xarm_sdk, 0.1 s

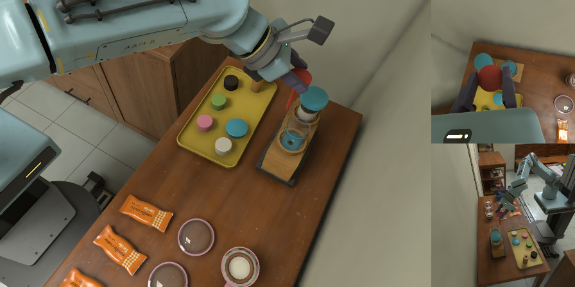R 669 455 288, 71 27 -65, 37 -93 2, 41. Camera 705 91 661, -23 44 -87, 86 51 3
arm.set_servo_cartesian([668.9, 454.6, 287.7, 178.3, -49.6, 23.1])
arm.set_gripper_position(485)

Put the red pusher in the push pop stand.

arm.set_servo_cartesian([682.2, 452.2, 286.7, 178.4, -49.5, 23.1])
arm.set_gripper_position(418)
